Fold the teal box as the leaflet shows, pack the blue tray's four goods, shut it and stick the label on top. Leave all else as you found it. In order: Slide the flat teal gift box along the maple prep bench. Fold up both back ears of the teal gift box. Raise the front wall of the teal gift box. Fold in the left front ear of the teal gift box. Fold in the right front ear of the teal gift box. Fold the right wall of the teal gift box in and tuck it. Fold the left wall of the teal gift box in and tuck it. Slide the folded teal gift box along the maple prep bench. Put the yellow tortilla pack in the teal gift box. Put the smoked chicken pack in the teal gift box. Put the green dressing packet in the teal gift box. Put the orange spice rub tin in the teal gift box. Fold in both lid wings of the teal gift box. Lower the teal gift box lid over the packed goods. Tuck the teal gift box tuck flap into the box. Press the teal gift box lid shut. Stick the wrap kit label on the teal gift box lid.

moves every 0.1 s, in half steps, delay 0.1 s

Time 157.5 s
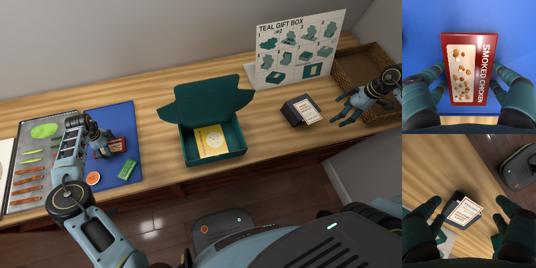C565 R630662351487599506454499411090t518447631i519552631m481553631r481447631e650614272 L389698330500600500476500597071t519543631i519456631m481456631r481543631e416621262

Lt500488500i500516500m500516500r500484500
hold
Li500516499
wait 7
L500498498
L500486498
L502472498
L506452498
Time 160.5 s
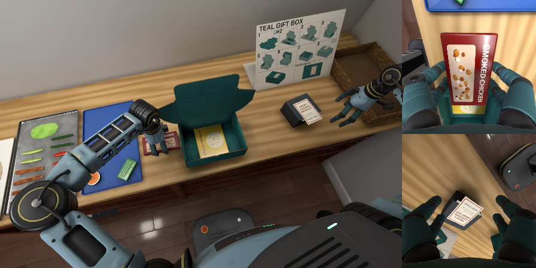C565 R630662351488599506454499411090t518447631i519552631m481553631r481447631e650614272 L458672324499600500477500597069t519542631i519457631m481457631r481542632e418600261

L633496512
L629498522e577492570
L628502530
L620502534
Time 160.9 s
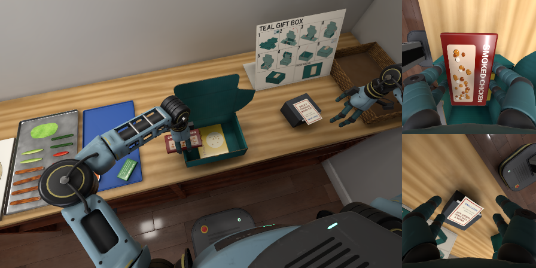C565 R630663351488599506454499411090t518447631i519552631m481553631r481447631e650614272 L480672328499600499478500597069t519542631i519457631m481457631r481542632e430599273

L610502535
L596502532
L579502528502502498500
L561500521
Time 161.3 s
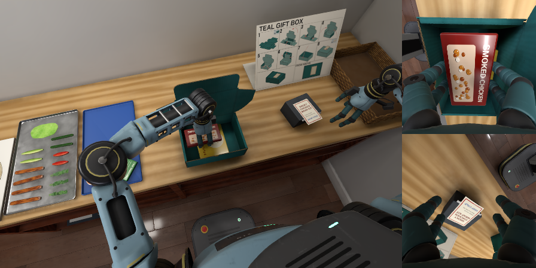C565 R630663351487599506454499411090t518447631i519552631m481553631r481447631e650614272 L497673334499600499478501598069t519542631i519457631m481457631r481542632e444601282

L545500516
L526500509
hold
hold
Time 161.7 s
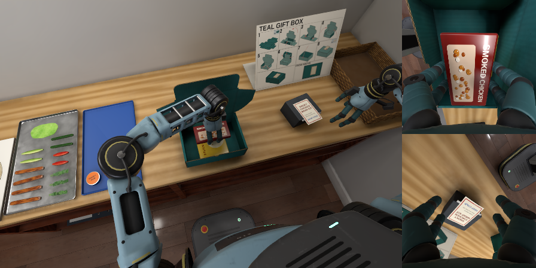C565 R630663351487599506454499411090t518447631i519552631m481553631r481447631e650614272 L504673336500600500478500598069t519542631i519457631m481457631r481542632e450602284

hold
hold
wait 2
L496498496
hold
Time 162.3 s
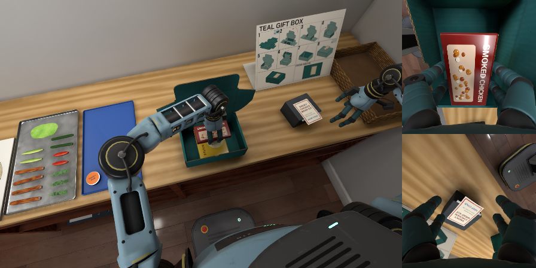C565 R630663351487599506454499411090t518447631i519552631m481553631r481447631e650614272 L504673336500600500478500598069t519542631i519457631m481457631r481542632e449602284

hold
hold
hold
L500516498
L500538498
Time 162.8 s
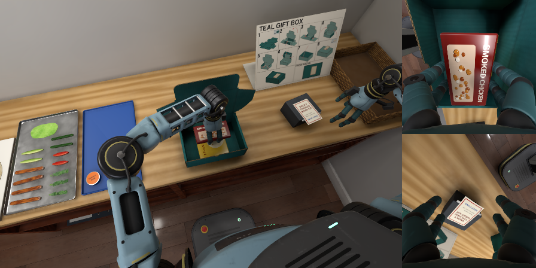C565 R630663351487599506454499411090t518447631i519552631m481553631r481447631e650614272 L503673336500600500478500598069t519542631i519457631m481457631r481542632e449602284

L498562496
L498574496
L498574496
L498566498
